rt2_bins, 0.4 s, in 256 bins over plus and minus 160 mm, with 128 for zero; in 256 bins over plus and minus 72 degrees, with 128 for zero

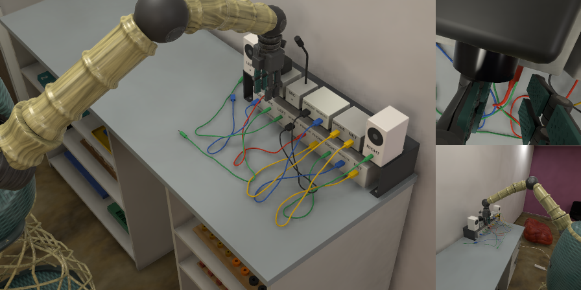R 839 -320 1006, -5 0 -100, -6 -100 0, 37. Base. Camera -214 -1402 2202, 45 57 -68, 76 -65 -4

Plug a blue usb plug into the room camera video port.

0 125 128 134 128 128 128 163 128 128 128
